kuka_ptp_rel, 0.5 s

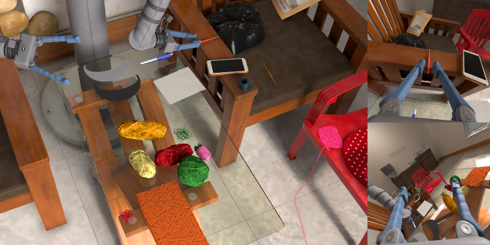R joints -21 47 -8 104 -41 38 -101, 454 -257 331, 68 73 -7, 66 -65 -39, 124. L joints 48 -2 -144 53 -160 120 135, 356 286 60, 13 92 -38, 99 -14 -1, 21. Camera 1523 -622 1465, -48 37 -80, 56 83 4

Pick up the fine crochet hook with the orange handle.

L: PTP_REL {A1 -2.92, A2 -1.37, A3 0.09, A4 -6.15, A5 0.15, A6 -1.80, A7 -1.47}
